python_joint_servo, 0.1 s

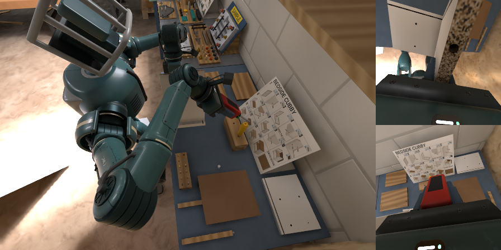R joints 148 50 -116 125 -92 73 -107, 453 -190 1252, 71 -1 -71, 0 -100 1, 42. L joints 89 22 -56 123 -79 100 -80, 302 3 1170, 3 -33 -94, -6 -94 33, 16. Torso joints 438. Base. Camera 263 -522 1712, 9 53 -85, 99 -15 1
right.servo_j([2.589, 0.877, -2.017, 2.178, -1.603, 1.278, -1.873])
right.gripper.move(0.042)
left.servo_j([1.546, 0.380, -0.978, 2.140, -1.372, 1.745, -1.404])
left.gripper.move(0.016)
torso.move(0.438)
base.move(0.000, 0.000, 0.000)

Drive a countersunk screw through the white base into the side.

right.servo_j([2.585, 0.881, -2.007, 2.181, -1.604, 1.285, -1.873])
right.gripper.move(0.020)
left.servo_j([1.715, 0.308, -1.140, 2.034, -1.294, 1.745, -1.364])
left.gripper.move(0.000)
